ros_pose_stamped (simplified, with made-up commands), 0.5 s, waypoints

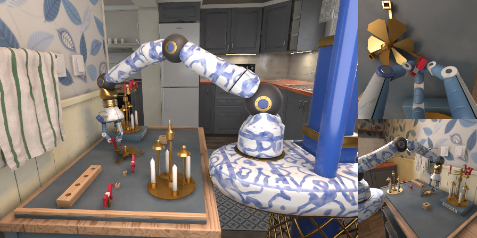R 593 -185 878, -11 9 -99, 73 -67 -14, 5, tips 0 -11 146, 6 8 143, -6 8 143. Camera 321 668 1191, 1 -97 -25, -100 -1 -1
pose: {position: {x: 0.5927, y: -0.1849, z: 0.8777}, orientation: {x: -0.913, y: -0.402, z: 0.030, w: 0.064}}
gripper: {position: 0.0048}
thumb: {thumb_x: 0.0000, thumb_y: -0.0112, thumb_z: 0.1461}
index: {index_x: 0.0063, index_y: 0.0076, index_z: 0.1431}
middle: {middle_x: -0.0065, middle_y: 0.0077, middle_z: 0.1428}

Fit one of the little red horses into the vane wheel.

pose: {position: {x: 0.5927, y: -0.1849, z: 0.8748}, orientation: {x: -0.913, y: -0.402, z: 0.030, w: 0.064}}
gripper: {position: 0.0000}
thumb: {thumb_x: 0.0000, thumb_y: -0.0008, thumb_z: 0.1410}
index: {index_x: 0.0014, index_y: 0.0002, index_z: 0.1394}
middle: {middle_x: -0.0020, middle_y: 0.0013, middle_z: 0.1394}
